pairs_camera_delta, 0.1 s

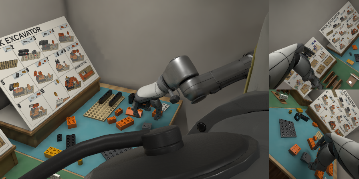R 43 96 883, 5 77 63, -96 -14 24, 32, tips 13 17 134, 16 85 136, 7 47 80, -11 43 71. L -339 -18 457, 1 87 50, 77 31 -55, 104, tips 9 10 133, 25 -112 135, 6 -113 135, -11 -113 131. Base. Camera 581, 0 -87 -50

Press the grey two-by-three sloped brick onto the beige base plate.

R: position x=+3 y=+6 z=-1 rotation rx=-0.1 ry=-3.9 rz=-2.3 grip=+1 thumb thumb_x=+0 thumb_y=+0 thumb_z=+0 index index_x=+0 index_y=+0 index_z=+0 middle middle_x=+0 middle_y=+0 middle_z=+0 ring ring_x=+0 ring_y=+0 ring_z=+1 | L: position x=+0 y=+0 z=+0 | base forward=+0 left=+0 turn_left=+0.0
